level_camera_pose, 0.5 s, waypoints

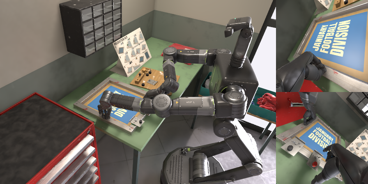R 119 882 997, -2 100 1, -87 -2 49, 70, tips 15 -11 123, 15 103 124, 6 43 75, -10 41 66, -22 39 60. L -142 936 934, 4 99 -16, 33 -16 -93, 0, tips 13 -47 122, 21 -44 123, 5 -49 123, -12 -51 122, -28 -88 110. Base. Camera 975, 3 61 79, 100 -5 0
R530720499498600501413498549070t500500500i500500500m500500500r500500500l500500500 L464734483504599484533484407000t500500500i500500500m500500500r500500500l500500500 B500500500

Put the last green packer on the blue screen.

R540721532499600500405499532037t500521492i501472483l500500499 L465739482506598484533483407001t508464476i498517490m500511495l500501501
